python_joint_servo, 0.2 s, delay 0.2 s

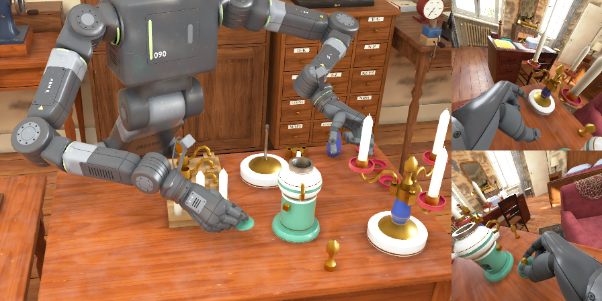R joints 43 38 -54 91 -115 29 -126, 544 -49 88, 1 82 -57, 100 -1 0, 2, tips 15 34 124, 16 59 126, 6 44 68, -10 40 59, -21 40 54. L joints 59 66 -77 122 8 -66 149, 518 283 150, 66 -43 -61, -55 -83 0, 49, tips 15 -3 125, 15 -91 126, 6 -44 74, -10 -40 66, -22 -39 60. Torso joints 285. Camera 1418 -586 856, -75 42 -51, 49 87 1
right.servo_j([0.757, 0.662, -0.948, 1.594, -2.002, 0.501, -2.192])
right.gripper.move(0.002)
right.move_thumb(0.015, 0.034, 0.124)
right.move_index(0.016, 0.059, 0.126)
right.move_middle(0.006, 0.044, 0.068)
right.move_ring(-0.010, 0.040, 0.059)
right.move_little(-0.021, 0.040, 0.054)
left.servo_j([1.035, 1.150, -1.345, 2.137, 0.145, -1.157, 2.608])
left.gripper.move(0.049)
left.move_thumb(0.015, -0.003, 0.125)
left.move_index(0.015, -0.091, 0.126)
left.move_middle(0.006, -0.044, 0.074)
left.move_ring(-0.010, -0.040, 0.066)
left.move_little(-0.022, -0.039, 0.060)
torso.move(0.285)

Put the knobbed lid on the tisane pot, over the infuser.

right.servo_j([0.857, 0.645, -0.854, 1.759, -2.169, 0.736, -1.905])
right.gripper.move(0.000)
right.move_thumb(0.016, 0.049, 0.120)
right.move_index(0.018, 0.044, 0.121)
right.move_middle(0.006, 0.044, 0.063)
right.move_ring(-0.010, 0.041, 0.056)
right.move_little(-0.021, 0.041, 0.052)
left.move_thumb(0.015, -0.002, 0.124)
left.move_index(0.015, -0.090, 0.126)
